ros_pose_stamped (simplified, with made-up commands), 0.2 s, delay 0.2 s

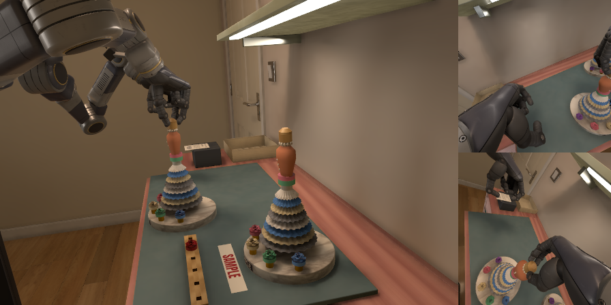R 423 12 1116, 0 0 -100, 73 69 0, 17, tips 14 30 124, 24 62 126, 6 62 125, -10 41 57, -22 41 52. L 408 235 1102, 0 -34 -94, -100 0 0, 22, tips 17 -21 107, 17 -72 108, 6 -44 74, -10 -40 66, -21 -39 60. Base. Camera 422 -805 1245, 16 95 -27, 98 -19 -7
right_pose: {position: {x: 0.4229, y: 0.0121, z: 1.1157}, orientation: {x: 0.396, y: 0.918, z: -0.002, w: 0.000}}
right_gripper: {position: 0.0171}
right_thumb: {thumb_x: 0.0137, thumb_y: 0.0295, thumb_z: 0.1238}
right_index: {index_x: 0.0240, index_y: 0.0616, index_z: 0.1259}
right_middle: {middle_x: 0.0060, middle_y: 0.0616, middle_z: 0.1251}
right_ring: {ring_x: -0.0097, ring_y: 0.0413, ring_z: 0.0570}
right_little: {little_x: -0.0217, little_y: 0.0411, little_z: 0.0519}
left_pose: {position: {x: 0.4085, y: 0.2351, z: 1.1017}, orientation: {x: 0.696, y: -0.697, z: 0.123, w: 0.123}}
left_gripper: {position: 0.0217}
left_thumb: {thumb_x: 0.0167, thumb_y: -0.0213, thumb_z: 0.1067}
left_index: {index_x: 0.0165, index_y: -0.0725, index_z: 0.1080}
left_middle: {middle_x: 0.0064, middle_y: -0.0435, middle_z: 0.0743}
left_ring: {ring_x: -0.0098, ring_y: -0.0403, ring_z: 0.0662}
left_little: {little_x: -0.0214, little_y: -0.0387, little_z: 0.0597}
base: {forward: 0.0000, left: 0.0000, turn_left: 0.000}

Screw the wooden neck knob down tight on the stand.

right_pose: {position: {x: 0.4230, y: 0.0120, z: 1.1152}, orientation: {x: 0.738, y: 0.675, z: -0.002, w: -0.003}}
right_gripper: {position: 0.0021}
right_thumb: {thumb_x: 0.0176, thumb_y: 0.0454, thumb_z: 0.1188}
right_index: {index_x: 0.0220, index_y: 0.0510, index_z: 0.1226}
right_middle: {middle_x: 0.0060, middle_y: 0.0546, middle_z: 0.1221}
right_ring: {ring_x: -0.0107, ring_y: 0.0427, ring_z: 0.0557}
right_little: {little_x: -0.0212, little_y: 0.0408, little_z: 0.0521}
left_pose: {position: {x: 0.4085, y: 0.2344, z: 1.1015}, orientation: {x: 0.696, y: -0.697, z: 0.123, w: 0.123}}
left_gripper: {position: 0.0219}
left_thumb: {thumb_x: 0.0163, thumb_y: -0.0215, thumb_z: 0.1067}
left_index: {index_x: 0.0165, index_y: -0.0728, index_z: 0.1081}
left_middle: {middle_x: 0.0064, middle_y: -0.0435, middle_z: 0.0744}
left_ring: {ring_x: -0.0099, ring_y: -0.0404, ring_z: 0.0662}
left_little: {little_x: -0.0212, little_y: -0.0387, little_z: 0.0597}
base: {forward: -0.0001, left: -0.0001, turn_left: 0.000}
